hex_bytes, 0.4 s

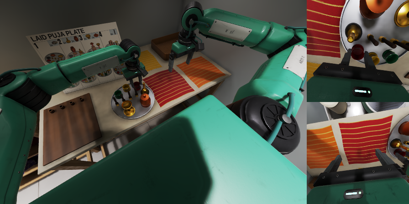R 139 353 458, 0 100 0, -85 0 -53, 110. L -100 456 420, 0 100 0, -85 0 -52, 40. Base. Head -32 57. Camera 1260, 0 84 54, 100 0 0

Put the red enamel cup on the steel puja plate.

8008008008008008000007FD7F9826800800800A8E800800800800800
